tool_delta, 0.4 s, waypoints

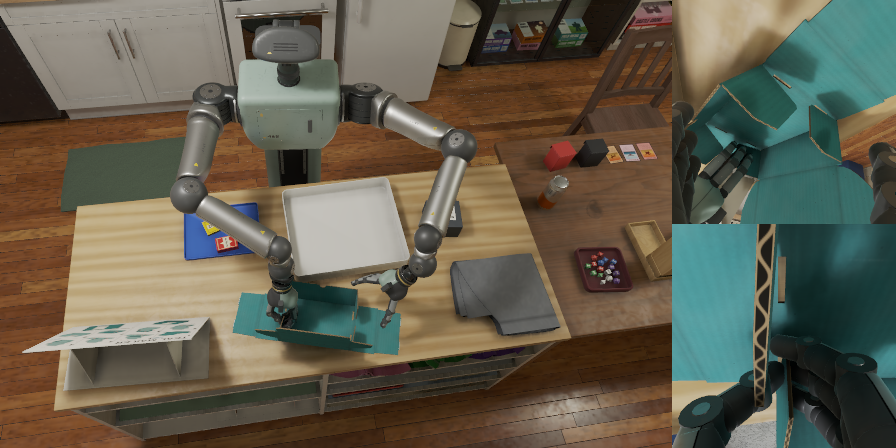R -98 1548 528, 0 93 -37, 100 -1 -3, 0, tips 0 -7 143, 23 -1 143, 0 8 147, -23 4 146. L 174 1462 562, -52 84 -16, 48 13 -87, 126, tips 0 76 145, 23 -74 146, 0 -74 147, -23 -74 147. Base. Camera 1584, 4 87 49, 100 -4 0

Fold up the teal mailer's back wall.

R502499503500501500500t500513493i500500500m500488495r500493496 L521514516526479556500t500500500i500500500m500500500r500500500 B500500500
